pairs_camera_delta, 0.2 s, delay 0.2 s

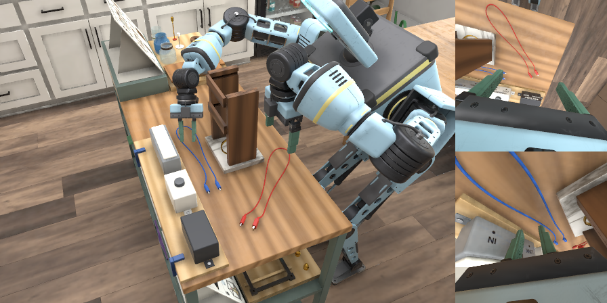R -141 -46 1332, 1 98 18, 100 -1 -2, 30. L 136 -44 977, 2 74 67, 38 62 -69, 110. Base. Camera 906, -2 -74 -67

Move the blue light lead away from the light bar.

R: position x=+3 y=+20 z=+10 rotation rx=+0.0 ry=-0.2 rz=-0.1 | L: position x=+0 y=+0 z=+0
